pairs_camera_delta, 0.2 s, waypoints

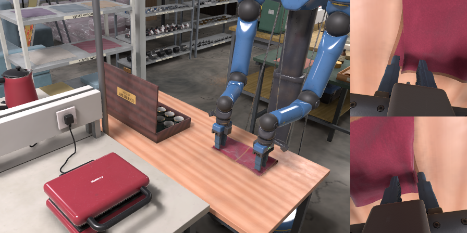R 222 137 1631, -4 88 47, -72 30 -62, 30. L 383 220 1488, -3 88 48, 72 -31 62, 30. Base. Camera 927, 3 -88 -48

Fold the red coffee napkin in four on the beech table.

R: position x=+2 y=-23 z=-7 rotation rx=-0.2 ry=+4.4 rz=+2.4 grip=+3 | L: position x=+17 y=-32 z=-4 | base forward=+0 left=+0 turn_left=+0.0
